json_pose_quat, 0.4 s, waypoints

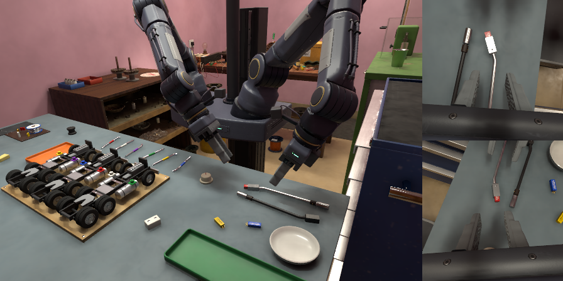R 420 257 83, -9 61 -79, 90 39 21, 32. L 399 397 56, 6 -44 -90, -99 -11 -1, 36. Camera 953 610 426, -73 -54 -42, -59 81 -4
{"right": {"position": [0.420, 0.257, 0.083], "rotation": [0.207, -0.490, -0.808, -0.254], "gripper": 0.032}, "left": {"position": [0.399, 0.397, 0.056], "rotation": [0.147, 0.725, -0.650, 0.174], "gripper": 0.036}}

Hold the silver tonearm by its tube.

{"right": {"position": [0.418, 0.263, 0.080], "rotation": [0.203, -0.488, -0.809, -0.258]}, "left": {"position": [0.398, 0.382, 0.015], "rotation": [0.165, 0.712, -0.659, 0.174]}}
